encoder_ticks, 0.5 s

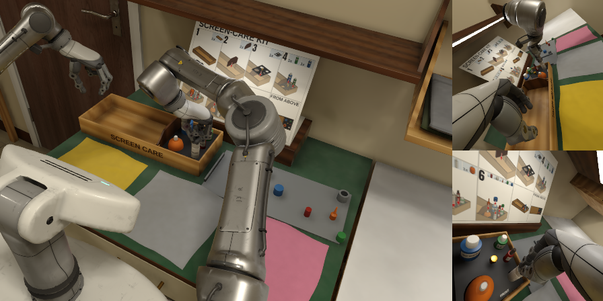R joints 114 16 -92 60 -93 102 -63, 646 76 117, 1 1 -100, 56 -83 0, 0, tips 18 44 134, 25 53 135, 7 53 134, -11 45 66. L joints 58 76 -21 93 109 -90 -25, 620 411 190, 0 0 -100, -50 86 0, 35, tips 14 -25 134, 25 -76 135, 7 -76 135, -11 -43 71. Torso joints 499. Base. Camera -114 -281 800, 72 24 -65, 39 -92 9
3343,2236,1004,2730,987,3205,1328,0,18,44,134,25,53,135,7,53,134,-11,45,66,2713,2915,1805,3102,3294,1022,1761,35,14,-25,134,25,-76,135,7,-76,135,-11,-43,71,499,0,0,2048

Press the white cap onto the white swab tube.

3331,2230,998,2727,982,3197,1330,0,20,68,124,22,43,130,6,44,129,-11,46,62,2716,2911,1802,3096,3291,1020,1759,35,14,-25,134,26,-76,136,7,-76,135,-11,-43,71,499,0,0,2048
